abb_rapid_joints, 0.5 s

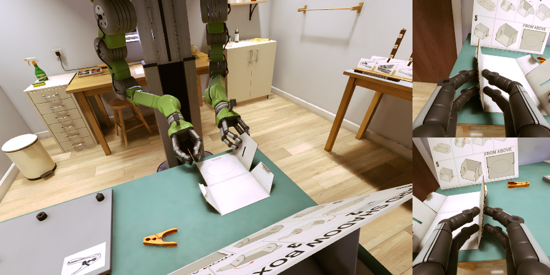R joints -29 -45 41 97 -33 -42 158, 494 -84 58, 92 4 -39, -1 -99 -13, 4, tips 18 -9 147, 18 11 147, -18 12 147, -18 -12 147. L joints -26 -47 41 98 -30 -39 152, 495 94 60, 92 -5 -39, 0 -99 12, 3, tips 18 8 147, 18 -12 147, -18 -11 147, -18 11 147. Torso joints 632. Base. Camera 975 -194 467, -78 27 -56, 37 93 -7
T_ROB_R: MoveAbsJ [-29.4,-45.3,40.7,97.1,-33.4,-42.4,158.4], vmax, fine, tool0;
T_ROB_R: g_MoveTo 4.0;
T_ROB_R: Set_thumb [18.4,-9.4,146.5];
T_ROB_R: Set_index [18.4,10.6,147.2];
T_ROB_R: Set_middle [-18.4,12.1,146.5];
T_ROB_R: Set_ring [-18.4,-11.7,146.7];
T_ROB_L: MoveAbsJ [-26.2,-46.6,41.4,97.7,-30.0,-39.5,152.0], vmax, fine, tool0;
T_ROB_L: g_MoveTo 3.4;
T_ROB_L: Set_thumb [18.4,7.7,146.9];
T_ROB_L: Set_index [18.4,-11.7,147.2];
T_ROB_L: Set_middle [-18.4,-11.4,146.8];
T_ROB_L: Set_ring [-18.4,11.5,146.8];
Set_torso [631.9];
Set_base [0.0,0.0,0.0];

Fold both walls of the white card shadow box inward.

T_ROB_R: MoveAbsJ [-31.2,-44.3,40.7,96.6,-34.0,-44.7,160.1], vmax, fine, tool0;
T_ROB_R: g_MoveTo 0.5;
T_ROB_R: Set_thumb [18.4,-1.2,145.1];
T_ROB_R: Set_index [18.4,-1.0,143.5];
T_ROB_R: Set_middle [-18.4,2.1,143.7];
T_ROB_R: Set_ring [-18.4,-1.4,144.1];
T_ROB_L: MoveAbsJ [-27.9,-45.9,41.1,97.5,-31.1,-41.0,154.2], vmax, fine, tool0;
T_ROB_L: g_MoveTo 0.0;
T_ROB_L: Set_thumb [18.4,-8.1,140.4];
T_ROB_L: Set_index [18.4,10.5,137.9];
T_ROB_L: Set_middle [-18.4,9.0,138.3];
T_ROB_L: Set_ring [-18.4,-8.9,138.2];
